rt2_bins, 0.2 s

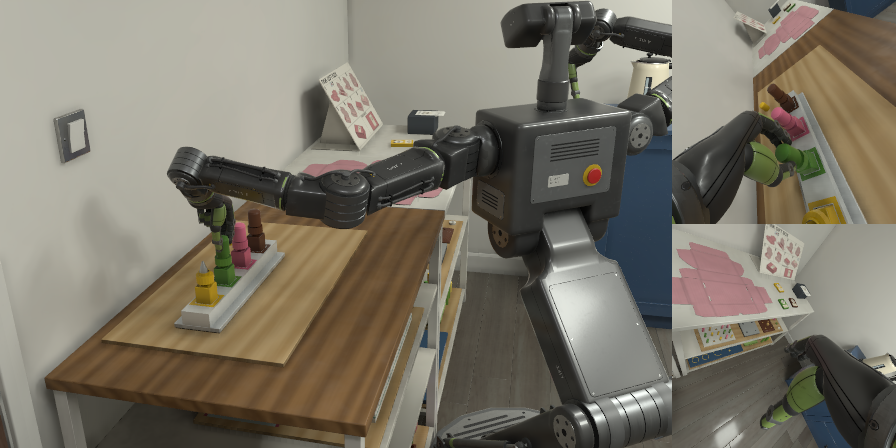R 382 -306 314, 0 0 -100, 100 0 0, 96, tips 15 -12 123, 21 106 124, 4 106 125, -13 107 122, -28 104 102. L 147 703 141, 2 0 -100, -88 48 -1, 23, tips 15 -28 124, 23 -65 125, 6 -66 125, -10 -43 56, -22 -42 51. Base. Camera -1220 925 707, 88 -31 -36, -34 -94 -3

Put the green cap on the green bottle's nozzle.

0 128 128 128 128 128 128 0 128 128 128 128 128 128 128 128 128 128 128 128 128 128 128 128 128 128 128 128 128 234 128 128 128 128 128 128 128 128 128 128 128 128 128 128 128 128 128 128
